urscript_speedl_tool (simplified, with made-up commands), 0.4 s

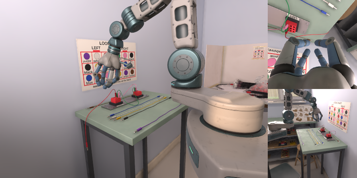R -154 124 708, -37 92 11, -84 -28 -46, 28, tips 0 -24 157, 23 0 157, 0 23 157, -24 0 157. Base. Camera 1120, -1 22 98, 100 4 0

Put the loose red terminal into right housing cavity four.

speedl(in_tool([0.106, 0.127, 0.060, 0.33, -0.49, 1.18]), a=5)
rq_move(211)
set_thumb([0.000, 0.000, 0.000])
set_index([0.000, 0.000, 0.000])
set_middle([0.000, 0.000, 0.000])
set_ring([0.000, 0.000, 0.000])
set_base([0.000, 0.000, 0.000])
